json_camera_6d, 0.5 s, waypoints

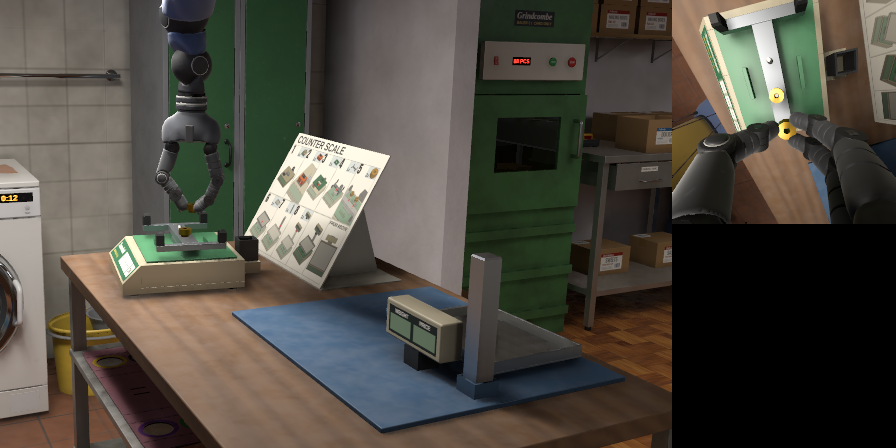R -284 -44 1689, -4 98 20, 100 2 9, 11, tips 0 -17 176, 15 16 177, -15 16 178. Base. Camera 493, 3 -98 -21
{"arm": {"position": [-0.284, -0.044, 1.689], "rotation": [-0.081, -0.206, 0.975, 0.996, 0.021, 0.087], "gripper": 0.011, "thumb": [0.000, -0.017, 0.176], "index": [0.015, 0.016, 0.177], "middle": [-0.015, 0.016, 0.178]}, "base": [0.000, 0.000, 0.000]}

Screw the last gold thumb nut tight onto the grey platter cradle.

{"arm": {"position": [-0.327, -0.039, 1.774], "rotation": [-0.517, -0.200, 0.832, 0.855, -0.077, 0.513], "gripper": 0.000, "thumb": [0.000, 0.004, 0.166], "index": [0.015, -0.002, 0.169], "middle": [-0.015, -0.002, 0.170]}, "base": [0.000, 0.000, 0.000]}
